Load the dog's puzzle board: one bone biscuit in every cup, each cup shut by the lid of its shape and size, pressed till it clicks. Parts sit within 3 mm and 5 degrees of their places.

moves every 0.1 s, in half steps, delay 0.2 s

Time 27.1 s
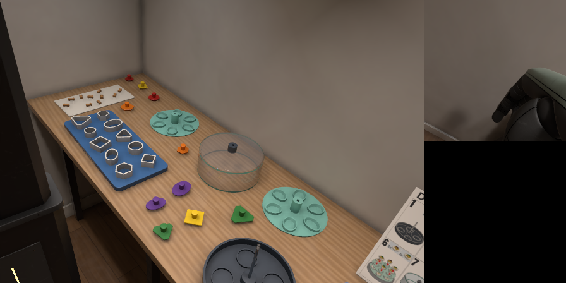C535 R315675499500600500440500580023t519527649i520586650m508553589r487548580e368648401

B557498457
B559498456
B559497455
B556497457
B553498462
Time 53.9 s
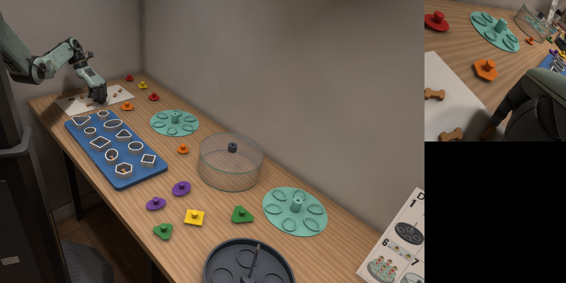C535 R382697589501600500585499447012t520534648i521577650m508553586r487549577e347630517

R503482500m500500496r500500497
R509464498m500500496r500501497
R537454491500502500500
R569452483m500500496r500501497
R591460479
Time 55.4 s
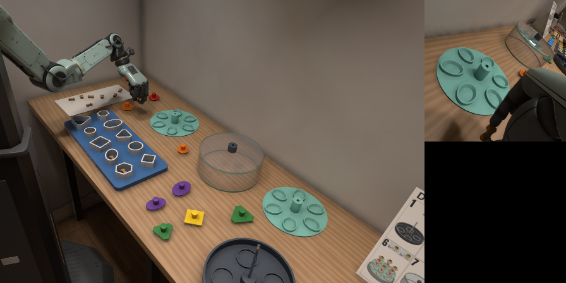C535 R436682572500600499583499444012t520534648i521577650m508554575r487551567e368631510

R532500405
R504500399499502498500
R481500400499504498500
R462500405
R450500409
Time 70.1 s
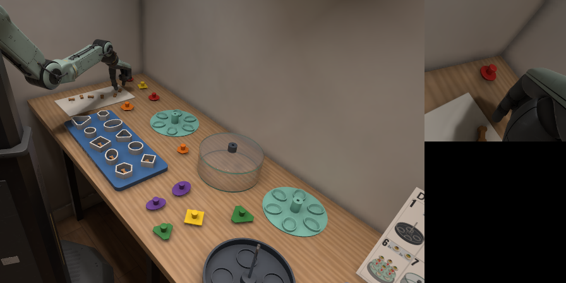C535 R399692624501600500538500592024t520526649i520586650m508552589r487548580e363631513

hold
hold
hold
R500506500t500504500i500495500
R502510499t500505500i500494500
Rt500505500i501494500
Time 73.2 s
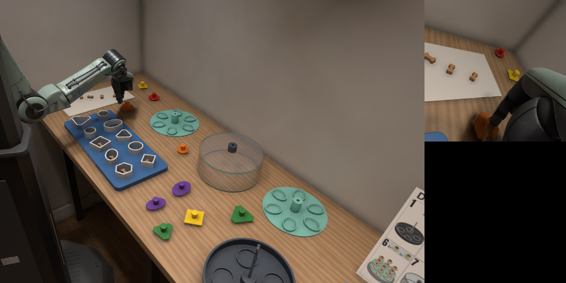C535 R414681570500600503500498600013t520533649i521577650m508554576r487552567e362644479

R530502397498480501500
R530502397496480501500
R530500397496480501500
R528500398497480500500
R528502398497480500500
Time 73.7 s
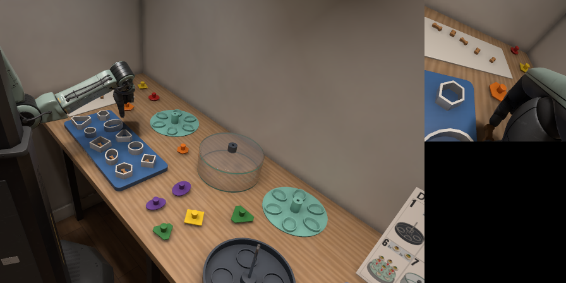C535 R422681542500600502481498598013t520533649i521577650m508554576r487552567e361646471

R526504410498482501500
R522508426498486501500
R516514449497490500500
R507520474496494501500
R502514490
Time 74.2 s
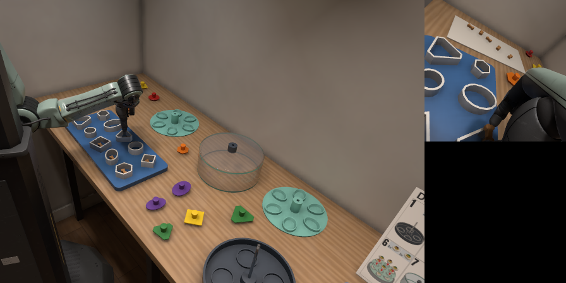C535 R429683519500600503466497594013t520533649i521577650m508554576r487552567e364646466

R502506499
hold
hold
R499504498500498500500t501509498i500492498
R499506498500496500500t500503499i500497499
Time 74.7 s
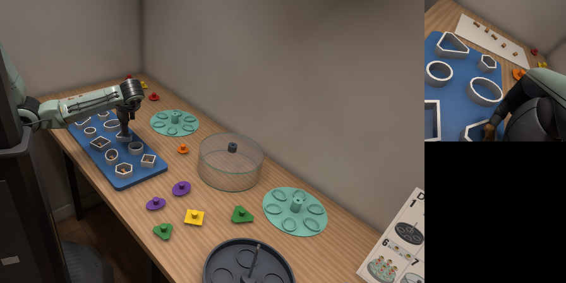C535 R429685517499600501464499593013t520533649i521577650m508554576r487552567e365645466

R500504500500496500500t500499500i501500500
Ri501501500
Rt500499500i500501500
hold
R499496498t500497500i499502500
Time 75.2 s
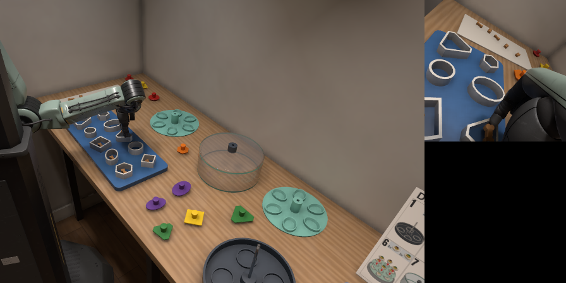C535 R429686516499600501462499592016t520532649i521578650m508554576r487552567e365645466

R498494501t500494500i499507500m500499503r500499503
R492486509500498500500t500495500m500499507r500499506
R481480521500494500500t500498500r500499506
R459484538500486500500m500500507r500499506
R437492556500476500500m500500503r500498505
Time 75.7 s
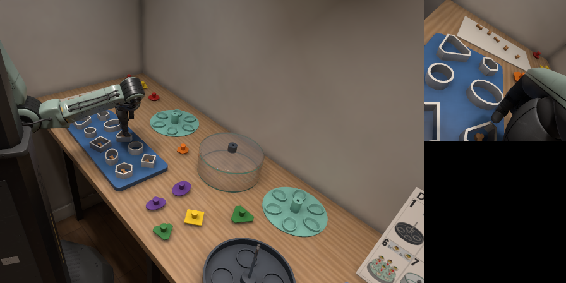C535 R428684518499600501461499592024t519526649i520585650m508553581r487551572e365645466

R427496566500470500500m500500503r500498505
R425498570501468502500m500500503
R425500570501470502500r500499502
R425500570503470500500m500500503
R424500571503468500500i499500500
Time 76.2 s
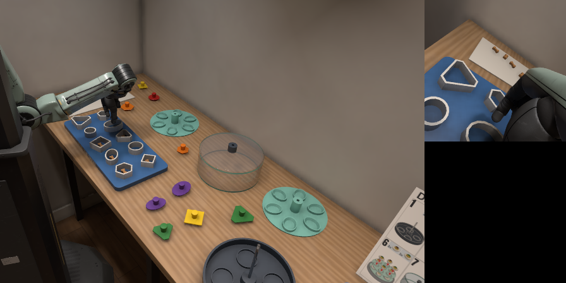C535 R410682534499600500439500580024t519527649i520586650m508553587r487549579e362646470

R424500571501468502500m500500502
R424500571501470502500
R425500570501470502500
R427498572501468502500
R425498573502468503500
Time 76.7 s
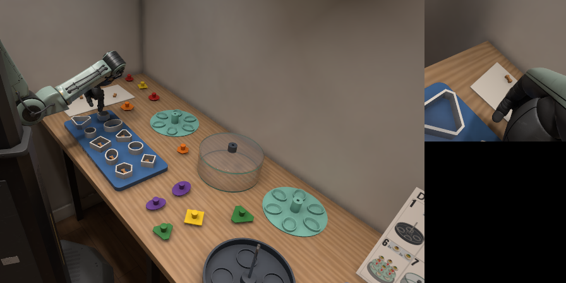C535 R389682553500600500419500559024t519527649i519586650m508553589r487548579e360645477

R424502571502470503500
R424504571503470500500
R424508571503470500500
R425512570501470502500
R427518569501470502500
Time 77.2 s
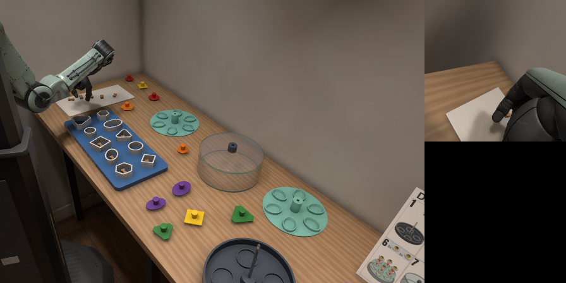C535 R368683572500600500405500532024t519527649i519586650m508553589r487548579e361642491

R433526567501470502500
R446536554501474502500
R460540537503478500500
R479538519503488500500
R495530507
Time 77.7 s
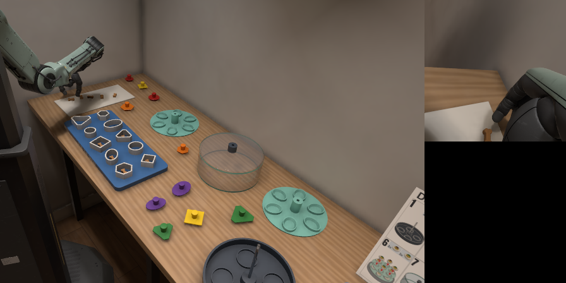C535 R350690589499600499400499506024t519527649i519586650m508553589r487548579e358634509

R503516500
hold
hold
hold
R499504498t500504500i501495500
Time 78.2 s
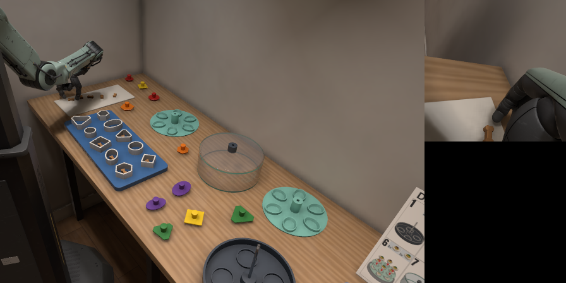C535 R349696590499600500400499502024t519527649i519586650m508553589r487548579e358632512

R499508498t500505500i501494500
R499506498t500505500i501494500
Rt500504500i500494500
Rt500504500i500494500
Rt500504500i501494500
Rt500502499i501496499
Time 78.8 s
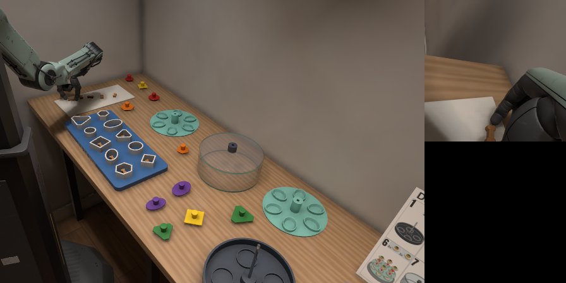C535 R349697590499600500400499502015t520532649i520580650m508553590r487548579e358632512

Rt500506498i501493498m500500498r500501498
Rt501510497i501490497m500499496r500500496
hold
Rt501511498i501490497m500500496r500500497
Rt500509499i501491498m500500496r500500497
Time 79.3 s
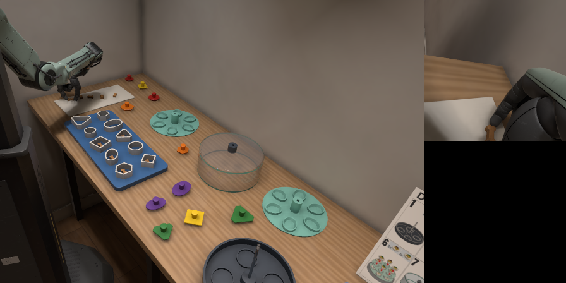C535 R349697590499600500400499502012t520533648i521576650m508553588r487549577e358632512

R500498500t500505499i500496499m500500496r500500497
R500484500t500504499m500500496r500500497
R503468495500504500500t501505499r500501498
R516458475500516500500i501495499r500502499
R529456453500526500500t501506499i501494499
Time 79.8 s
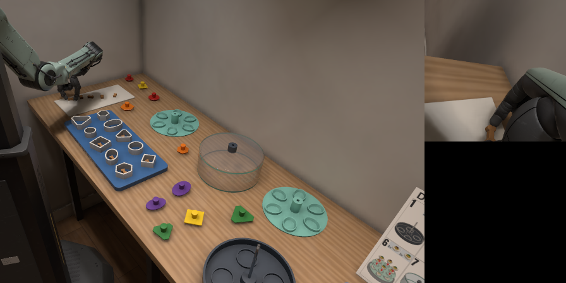C535 R349695590499600500400499502012t519533649i521577650m508552582r487548573e358633512

R538462436500532500500t501507498i501493498m500501499r500501499
R544470427498534501500t501508498i501492498m500501498r500501498
R547480424498534501500t500509498i501491498m500501497r500501497
R548486423498534501500t500510498i501491498
R547490421498536501500t501511498i502490497m500500498
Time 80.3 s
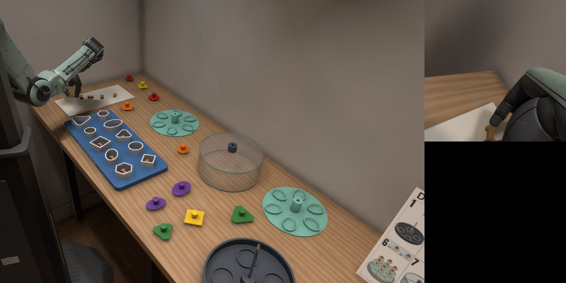C535 R357685577499600501403499526013t520533648i521576650m508553579r487551571e357641495

R549492420499536498500r500500499
R549496420499534498500
R550498422497534500500
R550500422497536500500
R548502423499536498500
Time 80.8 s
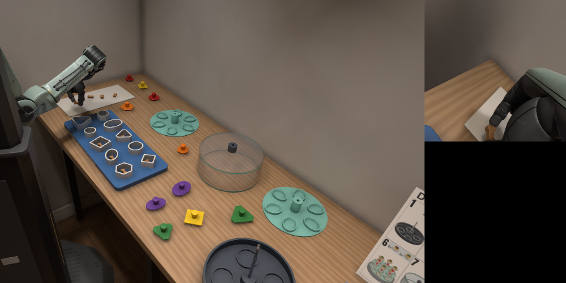C535 R370681556499600502417498556012t520534649i521576650m508554576r487551568e353647473

R548502423499534498500
R549500420497534500500
R549502420497534500500
R547502424499534498500
R543506435499530498500
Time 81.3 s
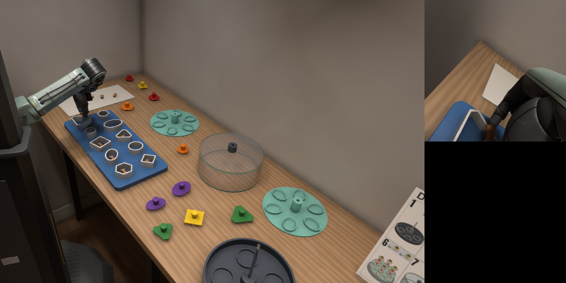C535 R384681534499600502440498580012t520534649i521576650m508554576r487551568e343648459

R536510446497524500500
R522516464497516500500
R512520483498510497500
R503514495t502509498i500492498m500500499
R500506497t502506499i500495499
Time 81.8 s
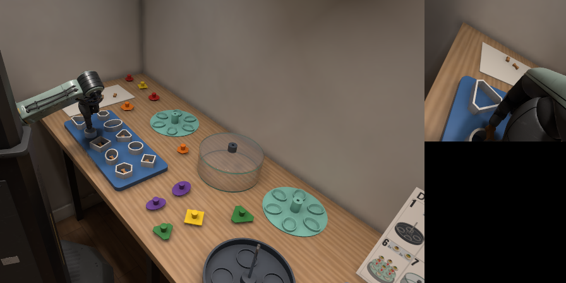C535 R394683518499600502462498592012t520534649i521576650m508554576r487551568e335647456

Rt502505499i500496499m500500502r500500501
Rt500505499m500500503r500499502
Rt500504499i500497499
R500502500500498500500t500502500i500498500m500500499r499500500
R498506501500496500500t500499500i500499500m500500498r500501498
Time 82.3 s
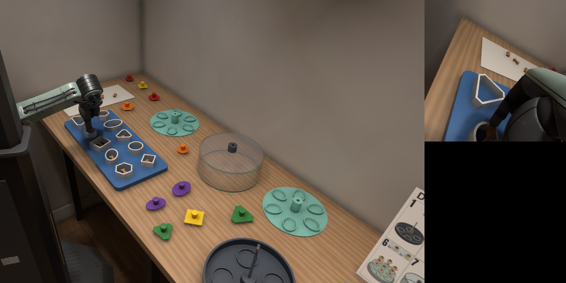C535 R394685517500600501464499593013t521533649i521577650m509554577r487551569e334647456

R500506500i500500499m500500498
Rt500499500i500501500
R500500500t500499500
Rt500497500i499503500
R500498500t500494500i499506500m500500502r500499503
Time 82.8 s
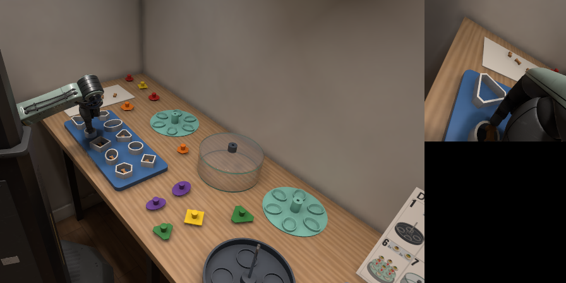C535 R394686518500600501462499593015t521531649i520578650m509554576r487551568e335647456

R498494501i499507500m500499506r500498507
R496486511500502500500t499498500m500498509r500497508
R490478523500506500500m499499509r500498508
R479482550500506500500m499500503
R466492576501506502500m500500503r500500503
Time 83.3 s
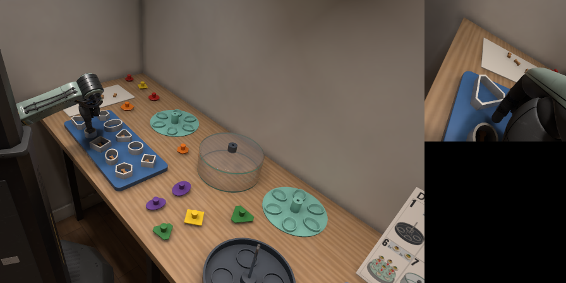C535 R394684519500600501463499593024t520526649i519586650m509552582r487549574e335647456

R458496592501506502500m500500503
R457500596500508500500r500500501
R457500596503508500500m500501502
R457500596503508500500
R457498596503508500500
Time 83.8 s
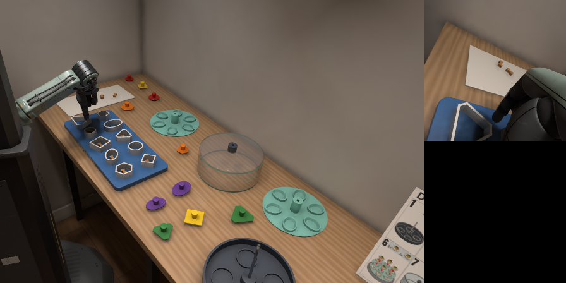C535 R385682539500600500469500595023t520527649i519587650m508552588r487548579e339648455

R456500599503508500500
R456502599503506500500
R457504596503506500500
R457506596503508500500
R457510596503508500500
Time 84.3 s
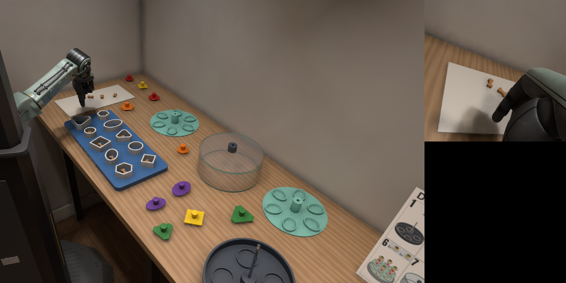C535 R373682565500600500475500597024t520527649i519587650m508552589r487548579e346648464

R458518595503508500500
R460526591503508500500
R468536575503506500500
R477542554503504500500
R487540528
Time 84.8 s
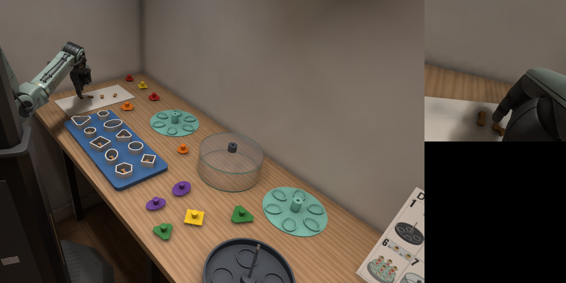C535 R361686591500600500483500598024t520527649i519587650m508552589r487548579e349646481

R496532508503502500500
R500520500
hold
hold
hold
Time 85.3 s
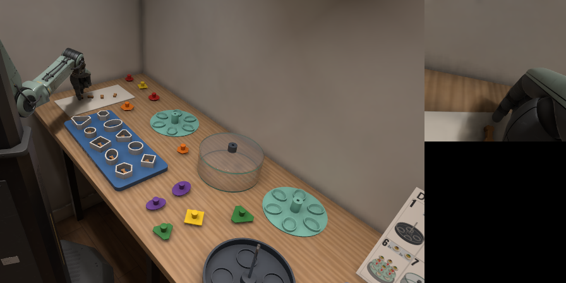C535 R358695598500600501485499599024t520527649i519587650m508552589r487548579e349645485

R503504500t500504500i501495500
R503508500t500506500i501493500
Rt500506500i501493500
Rt500506500i501493500
Rt500505500i501493500
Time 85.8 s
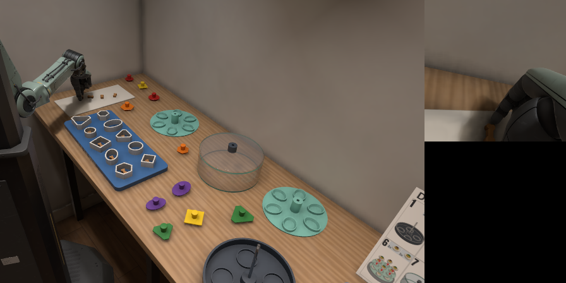C535 R358697598500600501485499599017t520531649i520581651m508552589r487548579e349645485

Rt500502499i500497499
Rt500506498i500494498m500500499r500500499
Rt501510497i501491497m500500496r500500496
Rt501511497i502490497
Rt501511497i502489497m500500496r500500496
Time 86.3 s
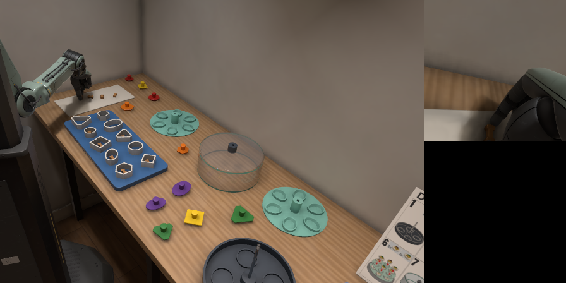C535 R358697599500600501485499599013t520533649i520578650m508552589r487548579e349645485

Rm500500496r500500497
Rm500500496r500500497
R500498500m500500496r500500497
R500482497m500500496r500501497
R502464490500498500500
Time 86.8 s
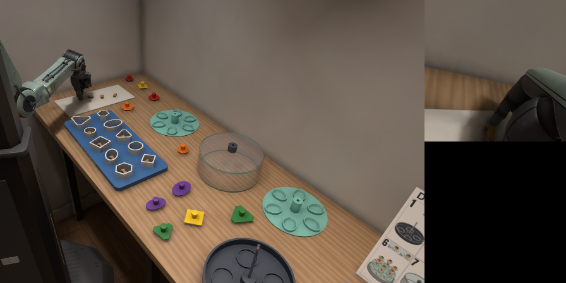C535 R358697598500600501485499599012t520534648i521577650m508553582r487548573e349645485

R512454464500494500500m500500497r500501497
R523452433500492500500
R530460412500492500500m500501498r500501498
R532470403498492501500
R535480400497492500500m500501499r499502499
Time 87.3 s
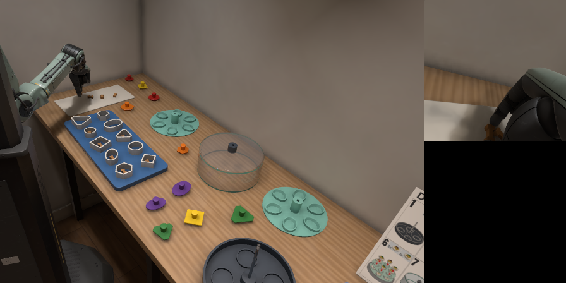C535 R362686588500600502481498598012t520534648i521577650m508553577r487550569e349646479

R535488400497490500500
R534494398497490500500
R536496397497492500500
R536498397497492500500
R532500400497490500500
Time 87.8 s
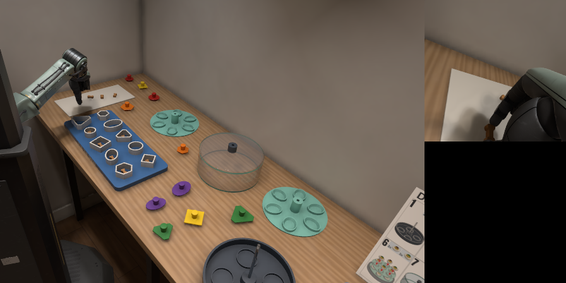C535 R371682561500600502472498596012t520534648i521577650m508554576r486552567e345648461

R530504412497492500500
R525510429497494500500
R517516453497496500500
R508520475
R504516492
